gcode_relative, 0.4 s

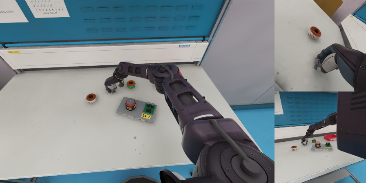R 636 -132 12, 0 0 -100, 59 81 0, 9, tips 13 26 105, 20 47 105, 5 48 106, -8 36 48, -18 34 44. Base. Head -28 48. Camera 121 -39 563, 59 -31 -74, -47 -88 0

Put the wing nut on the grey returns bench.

G91 G1 X0.0 Y0.0 Z0.0 A0.0 B0.0 C0.0 S77.0
M100 (thumb) 0.5 -35.7 -3.0
M100 (index) -0.9 35.9 -3.0
M100 (middle) 0.0 30.8 -1.6
M100 (ring) 0.1 -1.1 3.5
M100 (little) 0.2 -1.8 5.0
